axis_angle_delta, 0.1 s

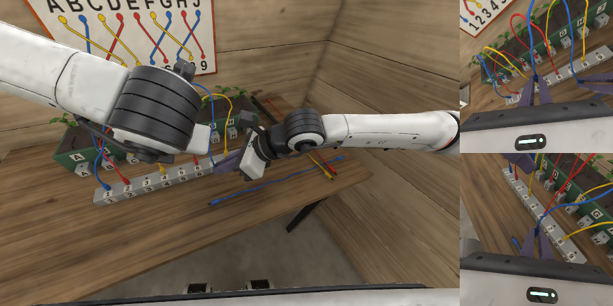R 421 17 94, 25 62 -74, 93 -38 -1, 11. L 425 132 193, 60 31 -74, 7 -94 -34, 11. Base. Camera 149 -4 463, 67 -3 -74, -5 -100 0

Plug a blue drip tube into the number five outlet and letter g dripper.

right position: 0.0 0.0 0.0; gripper: 0.0
left position: 0.0 0.0 0.0; gripper: 0.0
